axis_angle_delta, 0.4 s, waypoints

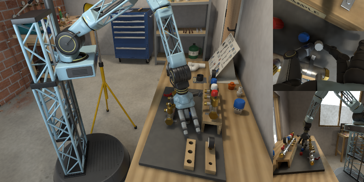R 632 -326 44, 15 -1 -99, -7 -100 0, 28, tips 0 -27 176, 30 125 157, 0 25 178, -30 125 157. Base. Camera 303 -1137 733, 8 86 -51, 99 -13 -7

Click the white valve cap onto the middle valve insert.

position: 0.0 0.0 0.7; gripper: 1.1; thumb: 0.0 1.2 -0.5; index: 0.0 -0.7 0.6; middle: 0.0 -2.0 -0.8; ring: 0.0 -0.7 0.6
base: 0.0 0.0 0.0
